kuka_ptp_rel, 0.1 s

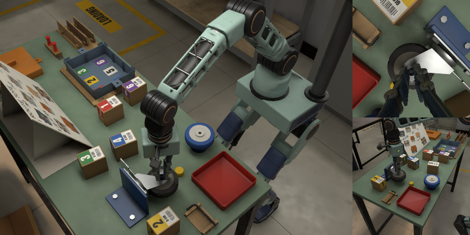R joints -4 37 9 72 -6 72 132, 606 93 110, 0 0 -100, 87 -48 0, 11. Torso joints 271. Base. Camera 943 583 1025, -41 -52 -75, -79 61 1

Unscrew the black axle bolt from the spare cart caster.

PTP_REL {A1 1.55, A2 0.09, A3 2.18, A4 0.17, A5 -1.00, A6 -0.28, A7 -10.86}
GRIP(0.0)
